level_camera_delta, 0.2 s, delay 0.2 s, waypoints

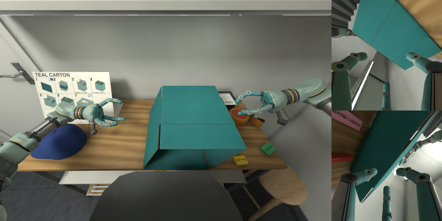R 327 359 369, -91 40 0, -40 -91 -8, 50, tips 0 -33 147, 29 17 147, -29 17 147. L -220 410 381, 100 7 -1, -6 93 37, 100, tips 0 58 147, 50 -29 146, -51 -30 147. Base. Head 0 45. Camera 1376, 0 71 71, 100 0 0

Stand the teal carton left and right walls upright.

R504581510533492544519t500490500i508505500m492505500 L565544501500500493480t500490500i490506500m511506500 B500499500 E505500
